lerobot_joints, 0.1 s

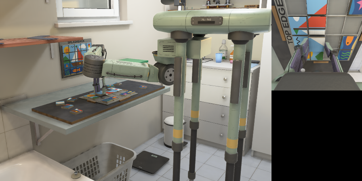R joints -52 99 82 114 -101 -94 37, 666 -48 62, 0 0 -100, -99 17 0, 46. Torso joints 618. Base. Camera -276 1239 490, 46 -85 -26, -88 -47 -2
{"j1.pos": -51.5, "j2.pos": 98.8, "j3.pos": 81.8, "j4.pos": 113.7, "j5.pos": -101.5, "j6.pos": -93.9, "j7.pos": 36.7, "grip.pos": 39, "t1.pos": 617.6, "forward.pos": 0.0, "left.pos": 0.0, "turn_left.pos": 0.0}

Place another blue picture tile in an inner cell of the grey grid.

{"j1.pos": -51.6, "j2.pos": 98.4, "j3.pos": 82.1, "j4.pos": 114.0, "j5.pos": -101.1, "j6.pos": -93.7, "j7.pos": 36.6, "grip.pos": 32, "t1.pos": 617.6, "forward.pos": -0.2, "left.pos": 0.1, "turn_left.pos": 0.0}
